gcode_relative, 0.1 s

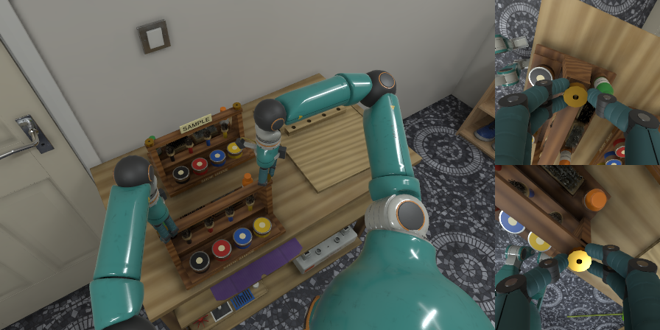R 422 -255 183, 0 -1 -100, 24 -97 1, 18, tips 0 -18 145, 12 17 146, -12 18 146. L 575 14 181, -1 -1 -100, 98 -20 -1, 19, tips 0 19 145, 12 -17 147, -12 -18 147. Base. Camera 198 233 924, 31 -53 -79, -87 -49 -1

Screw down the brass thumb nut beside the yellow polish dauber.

T1 G91 G1 X0.4 Y0.0 Z-0.3 A0.0 B0.0 C-12.3 S3.3
T1 M100 (thumb) 0.0 -1.8 1.1
T1 M100 (index) 0.0 0.9 0.2
T2 G91 G1 X-0.5 Y-0.6 Z0.1 A0.0 B0.1 C-12.4 S3.7
T2 M100 (middle) 0.0 -1.0 0.0
